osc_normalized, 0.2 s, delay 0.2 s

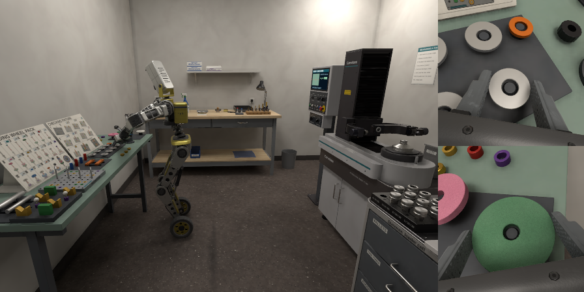R 491 -317 19, 74 17 -65, 22 -98 0, 99. L 451 110 0, 57 -52 -64, -68 -74 0, 50. Base. Camera -49 2057 501, -16 -95 -27, -99 17 0

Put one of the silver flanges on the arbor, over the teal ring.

[0.000, 0.000, 0.000, 0.000, 0.000, 0.000, -0.62, 0.000, 0.000, 0.049, 0.000, 0.000, 0.000, 0.27, 0.000, 0.000, 0.000]
